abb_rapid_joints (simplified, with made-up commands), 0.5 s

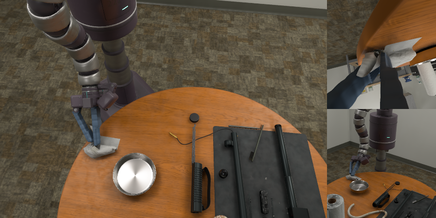R joints 35 33 11 28 -21 -27 0, 466 -357 21, 68 -44 -59, 62 78 13, 2. Torso joints 377. Camera 908 -385 873, -40 33 -86, 62 78 1
MoveAbsJ [35.5,32.9,10.9,27.7,-21.3,-27.2,0.4], v10, fine, tool0;
g_MoveTo 1.9;
Set_torso [377.5];

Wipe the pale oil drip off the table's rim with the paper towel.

MoveAbsJ [33.4,32.9,10.5,25.5,-19.0,-24.7,4.7], v100, fine, tool0;
g_MoveTo 0.1;
